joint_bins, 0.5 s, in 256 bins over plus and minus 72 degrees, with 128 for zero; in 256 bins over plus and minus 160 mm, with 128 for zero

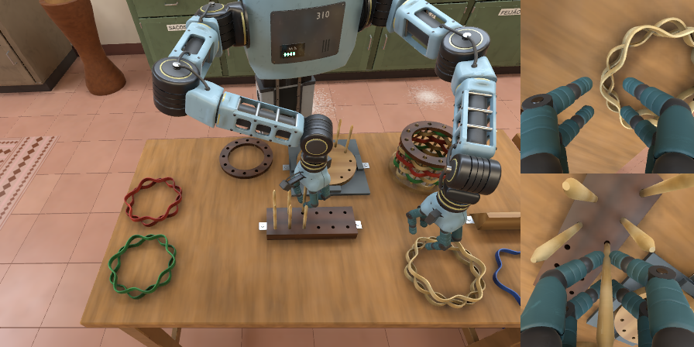R joints 93 29 -107 99 -90 74 47, 453 -77 85, 0 0 -100, -92 -39 0, 3, tips 19 -10 131, 19 9 131, -19 6 130, -19 -6 130. L joints 88 17 -107 48 -80 76 49, 612 164 77, 0 0 -100, 95 32 0, 31, tips 19 24 131, 19 -23 131, -19 -23 131, -19 23 131. Torso joints 718. Base. Camera 894 -263 742, -64 9 -76, 20 98 -5

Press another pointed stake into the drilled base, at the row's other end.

139 130 137 136 139 140 146 0 128 128 128 128 128 128 128 128 128 128 128 128 128 128 128 128 128 128 128 72 128 128 128 128 128 128 128 128 128 128 128 128 128 128 128 128
